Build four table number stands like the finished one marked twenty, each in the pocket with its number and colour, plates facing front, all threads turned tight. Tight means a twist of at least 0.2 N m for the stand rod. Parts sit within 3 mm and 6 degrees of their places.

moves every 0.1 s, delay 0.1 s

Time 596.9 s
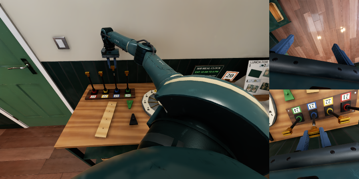C541 R459582406500600500400500496030e510539352 L378577181500600500449500414110e413555123 E447540

hold
R500508500
R500516500500499500500
R500517500
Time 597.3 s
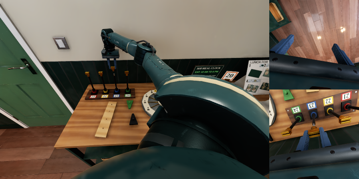C541 R459585406500600500400500496030e510539352 L378577181500600500449500414110e413555123 E447540

R500512500
R500510500
R500510500
R500511500
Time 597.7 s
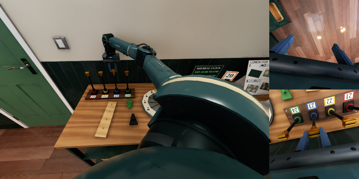C541 R459591406500600500400500495030e511542352 L378577181500600500449500414110e413555123 E447540

R500511500
R500507500
hold
hold
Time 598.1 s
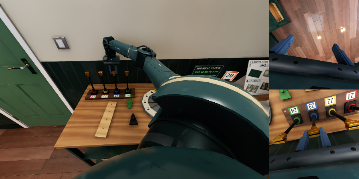C541 R459594406500600500400500495030e511544352 L378577181500600500449500414110e413555123 E447540

R500501500500500500511
R500500500
hold
hold
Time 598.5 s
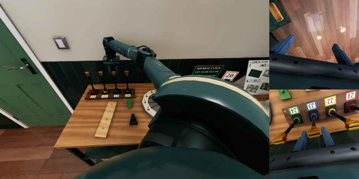C541 R459594406500600500400500495041e511544352 L378577181500600500449500414110e413555123 E447540

hold
R500499500
R501491499
R504478499
R517473496500502500500
R536477491500506500500
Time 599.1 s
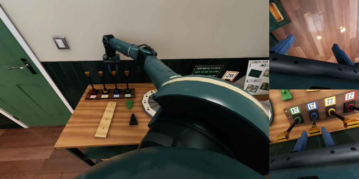C541 R460590406500600500400500495041e512542352 L378577181500600500449500414110e413555123 E447540

R551483488500510500500
R558488486500513500500
R558491485499514500500
R559492485499514500500
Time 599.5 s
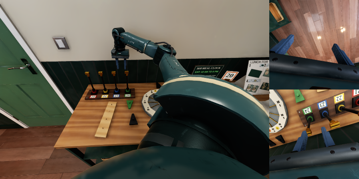C541 R479582401500600501400500509041e536542353 L378577181500600500449500414110e413555123 E447540

R559492485499514500500
R559493485499514500500
R559493485500514500500
R559492485500514500500
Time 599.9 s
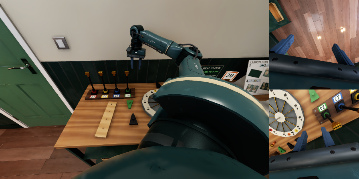C541 R505578394500600500405500530041e561542347 L378577181500600500449500414110e413555123 E447540

R559492485499514499500
R559492485499514499500
R559492485499514500500e535504470
R558493485499514500500e532502468
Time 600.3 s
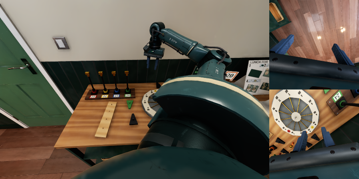C541 R531575387500600500413500550041e580542334 L378577181500600500449500414110e413555123 E447540

R558493485500514500500e530492464
R559492485500514500500e528478461
R558492485500514500500e524468458
R557491485500514499500e518464458
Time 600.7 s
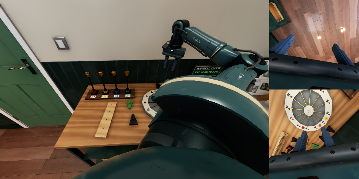C541 R557572380499600500426499567041e593539318 L378577181500600500449500414110e413555123 E447540

R557491486500514500500e513472463
R556492487500513500500
R549494488500511500500
R537496490500509500500
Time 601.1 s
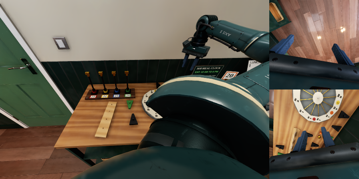C541 R582567373500600500441500581041e600527302 L378577181500600500449500414110e413555123 E447540

R523497494500506499500
R510499497
hold
hold
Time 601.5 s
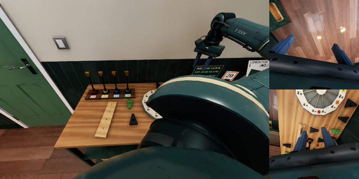C541 R593566370500600500449500586041e601526297 L378577181500600500449500414110e413555123 E447540

hold
B498498499
B492492496
B483485492
B475478488
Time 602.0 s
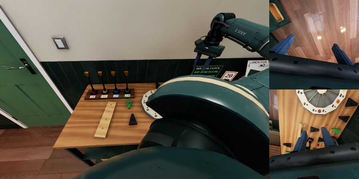C541 R593566370501600500449500586041e602526297 L378577181500600500449500414110e414555123 E447540

B470473486
B468471485
B470473486
B476478489
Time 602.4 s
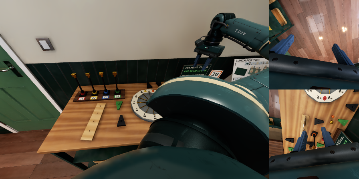C541 R593566370500600500449500586041e601526296 L378577181500600500449500414110e413555123 E447540

R499499500 B484486492
B493494496
B496495497
B491490495
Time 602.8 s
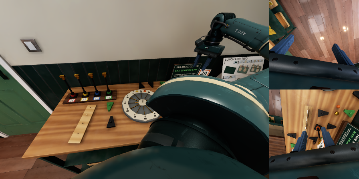C541 R593566370500600500449500586041e600526297 L378576181499600500449499414110e413555123 E447540

B482481491
B475474487
B471471485
B471471486
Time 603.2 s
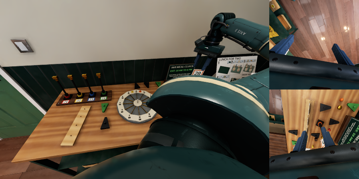C541 R593566370501600500449500586041e601526297 L378577181500600500449500414110e413555123 E447540

B475474488
B481480490
B488488493
hold
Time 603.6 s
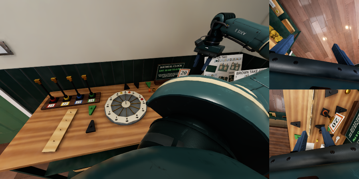C541 R593566370500600500449500586041e600526297 L378576181499600500449500414110e413555123 E447540

R498499499500500500500
R498499500
hold
hold
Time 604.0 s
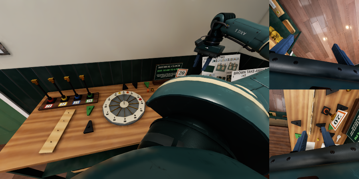C541 R593566370500600500449500586041e601526297 L378577181500600500449500414110e414555123 E447540

hold
hold
R508510498500502500500
R518522496500504500500
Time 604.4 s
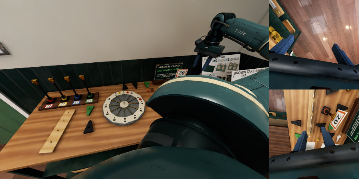C541 R593566370500600500449500586041e601526297 L378577181500600500449500414110e413555123 E447540

R527533493500506500500
R532540492500507500500
R534543491500508500500
R534542491500509500500e504516490
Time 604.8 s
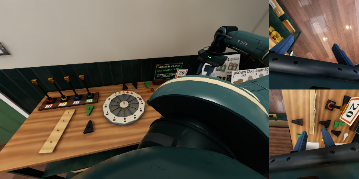C541 R603579367500600500456500590041e603530292 L378577181500600500449500414110e413555123 E447540

R534542491500508500500e504520494
R535543491500508500500
R534543491500508500500
R534543491500508499500
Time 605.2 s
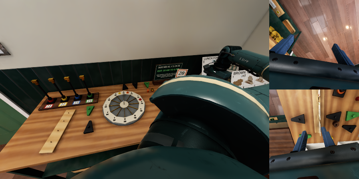C541 R619599363499600500468500595041e604538289 L378577181499600500449500414110e413555123 E447540

R532540492500508499500
R530537493500507500500
R523529494500505500500
R516520496500504499500
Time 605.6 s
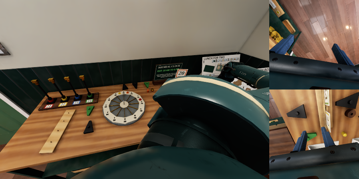C541 R633617359500600500480500598041e604546291 L378577181500600500449500414110e413555123 E447540

R508509498
hold
hold
hold
hold
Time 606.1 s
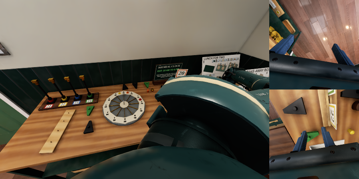C541 R637622358500600500483500599041e604549293 L378577181500600500449500414110e413555123 E447540

hold
R499499500
hold
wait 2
R495501511500500501478e497507508
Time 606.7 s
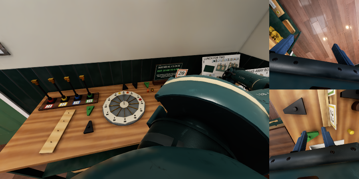C541 R637622358500600500483500599041e604549293 L378577181500600500449500414110e413555123 E447540

R490502522e494506518
R485504532e491505528
R484506532500499499500
R488511524
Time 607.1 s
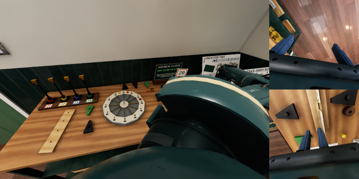C541 R632622368500600500483500598019e602550300 L378576181500600500449500414110e413554123 E447540

R494517512
R498520505
R500518501
R500510500
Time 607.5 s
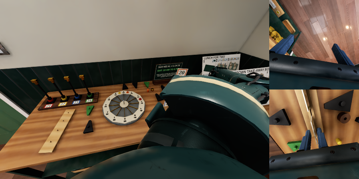C541 R630629373500600500482500598019e598553308 L378576181500600500449500414110e413555123 E447540

hold
hold
hold
R500500500500500500481
hold
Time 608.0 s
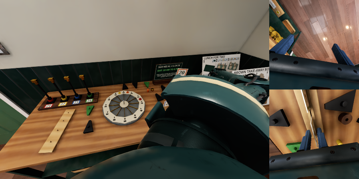C541 R630631373500600500482500598019e598555308 L378576181500600500449500414110e413555123 E447540

hold
hold
hold
hold
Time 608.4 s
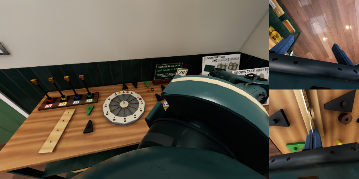C541 R630631373500600500482500598001e598555308 L378576181500600500449500414110e413555123 E447540

R500488500
R500473500
R495458497e508481487
R487449494500501501500
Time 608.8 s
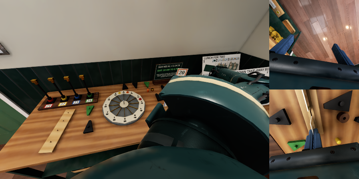C541 R630625373500600500482500598001e599551307 L378576181500600500449500414110e413555123 E447540

R477448490
R466452488500501500500
R458457488500502500500e506480474
R453460488500503500500e504484480
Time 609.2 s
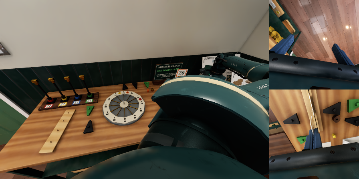C541 R620604370500600500483500599001e603541297 L378577181499600500449500414110e413555123 E447540

R449466491499503501500e502489487
R446474494499503501500
R441483499499503501500
R438489503499503501500
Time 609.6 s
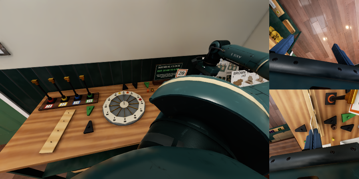C541 R598590366501600501487500599001e604536291 L378577181499600500449500414110e413555123 E447540

R438491508500503501500e494499522
R440492512500504501500e491501530
R441491516500504501500e487501537
R442491519500504500500e483502541
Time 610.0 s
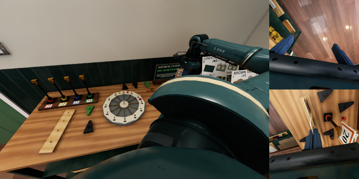C541 R572585369500600500493500600001e601534300 L378577181500600500449500414110e413555123 E447540

R443492521500503500500e477505546
R443491524500503501500e472507548
R445491526500504501500e468509546
R445492527500504500500e463512545
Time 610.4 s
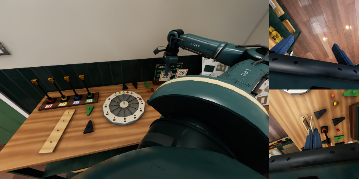C541 R547581379500600500498500600001e592536320 L378577181500600500449500414110e413555123 E447540

R445492527500504500500
R446491527500503501500
R446492527500503500500
R445492526500504500500e443512532
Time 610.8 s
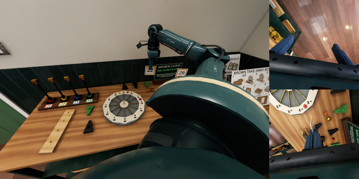C541 R523577391500600500504500600001e573542339 L378576181500600500449500414110e413555123 E447540

R444491525500504500500e439505527
R444491524501503500500e437500521
R445491522501503500500e437495515
R448492519501503500500
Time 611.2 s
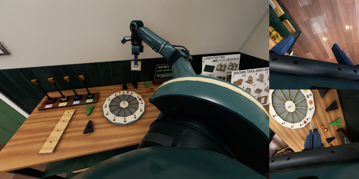C541 R499573403500600499510501600001e546545352 L378577181500600500449500414110e413555123 E447540

R458494513501502500500
R471495508501501500500
R486497505
hold
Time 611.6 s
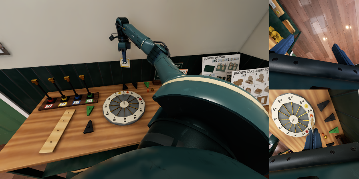C541 R480571409500600499513501599001e525541354 L378577181500600500449500414110e413555123 E447540

hold
hold
B501501501
B505505505
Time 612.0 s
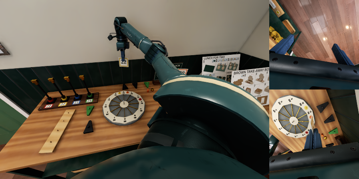C541 R479570409500600500513500599001e523540354 L378577181500600500449500414110e413555123 E447540

B512513511
B520521519
B525526524
B527528525
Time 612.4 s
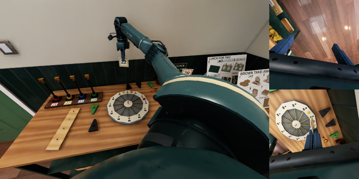C541 R479570409500600500513500599001e523540354 L378576181499600500449500414110e413555123 E447540

B524526523
B518520518
B511511511
B506505505
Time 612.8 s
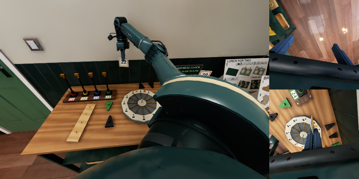C541 R479570409500600500513500599001e524540354 L378577181500600500449500414110e414555123 E447540

B509507508
B518515516
B527523524
B531527527
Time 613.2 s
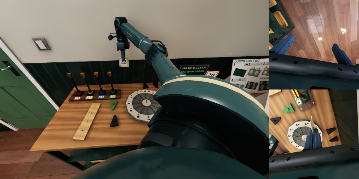C541 R479570409500600500513500599001e522540353 L377576181499600500449499414110e412555123 E447540

B530526526
B523520520
B513511511
B507505506
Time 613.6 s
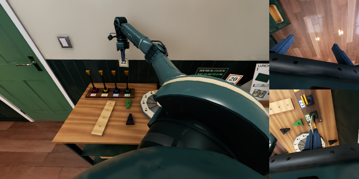C541 R479570409500600500513500599001e524540354 L378577181500600500449500414110e414555123 E447540

B513508510
B524517518
B534524526
B537526528
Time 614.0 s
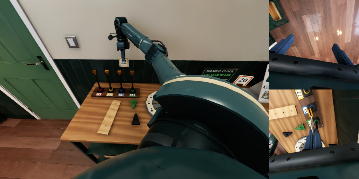C541 R479570409499600500513500599001e522540353 L378576181499600500449499414110e412555123 E447540

B533522524
B521514515
hold
hold
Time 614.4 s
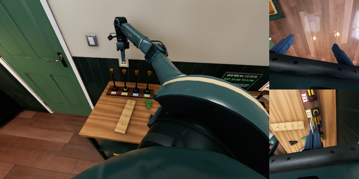C541 R479571409501600500513500599001e524540354 L378577181500600500449500414110e414555123 E447540

hold
hold
hold
hold
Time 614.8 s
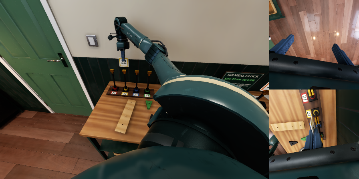C541 R479570409500600500513500599001e523540354 L378577181500600500449500414110e413555123 E447540

hold
hold
hold
R500507501
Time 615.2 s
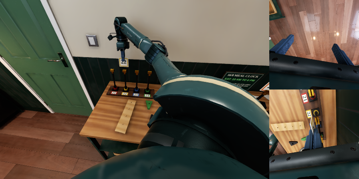C541 R479570409500600500513500599001e523540354 L378577181500600500449500414110e413555123 E447540

R500513501
R500510501
hold
R500500500
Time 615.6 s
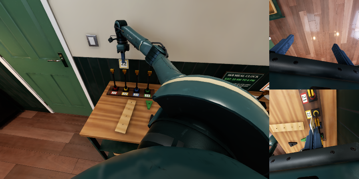C541 R479574409500600500513500599001e524542354 L378577181500600500449500414110e413555123 E447540

hold
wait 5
R501506505500501500500
R501512509500502500500
R500513508
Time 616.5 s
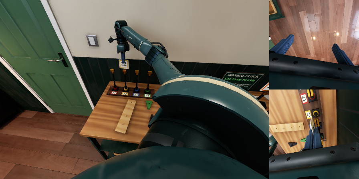C541 R479575411500600500514500599001e523542354 L378577181500600500449500414110e413555123 E447540

R500511504
R500511501
R500511499
R500507499
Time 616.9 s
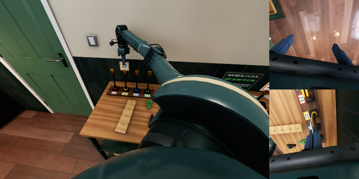C541 R479580413500600500515500599001e522544354 L378577181500600500449500414110e413555123 E447540

hold
R500501500
hold
R500501500500500500518
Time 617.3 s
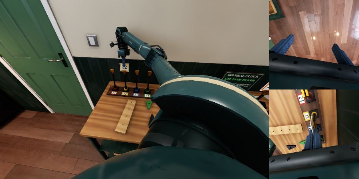C541 R480582412500600500515500599001e523545354 L378577181500600500449500414110e413555123 E447540

hold
R500500500
hold
hold
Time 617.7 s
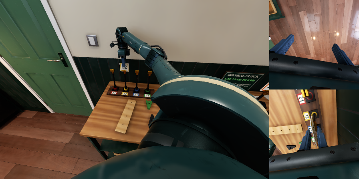C541 R480582412500600500515500599019e523545354 L378577181500600500449500414110e413555123 E447540

R500499501
R500496501
R500484500
R504472498
